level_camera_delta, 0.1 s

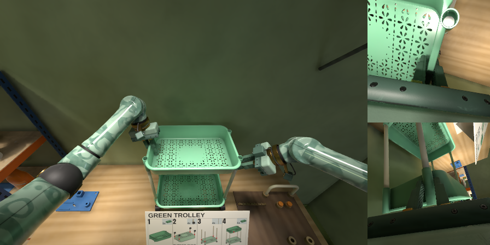R 226 472 340, -65 71 28, -39 0 -92, 23. L -136 469 410, 23 97 -12, -97 23 -2, 12. Base. Head 0 38. Camera 1688, 0 61 79, 100 0 0

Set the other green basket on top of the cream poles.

R499501501500500500477 L501502500501500498488 B500500500
